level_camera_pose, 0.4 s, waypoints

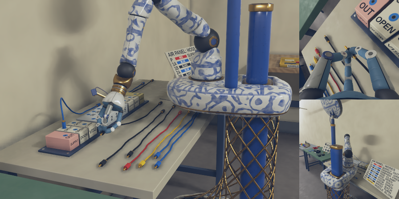R -185 459 1216, -34 77 -55, 2 59 81, 1, tips 0 -2 139, 11 3 145, -11 2 145. Base. Camera 530, -1 27 96, 100 3 0
R454615554466577445502559581001t500500500i500500500m500500500 B500500500

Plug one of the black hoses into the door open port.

R453611555459581457481539590007t500507496i476490483m524490483
